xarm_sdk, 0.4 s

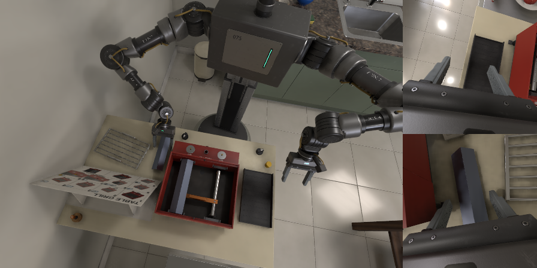R 499 -279 37, 58 9 -81, 16 -99 0, 76. L 512 342 226, 56 10 -82, 17 -98 0, 77. Base. Camera 827 7 1027, -43 -11 -90, -33 94 5
right.set_servo_cartesian([498.7, -279.1, 37.5, 179.8, -35.9, 9.2])
right.set_gripper_position(588)
left.set_servo_cartesian([511.5, 342.2, 225.9, 179.9, -35.0, 10.1])
left.set_gripper_position(591)
base.move(0.0, 0.0, 0.0)

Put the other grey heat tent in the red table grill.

right.set_servo_cartesian([499.6, -278.7, 17.7, 179.9, -36.1, 9.1])
left.set_servo_cartesian([511.5, 342.3, 225.8, 179.9, -35.0, 10.2])
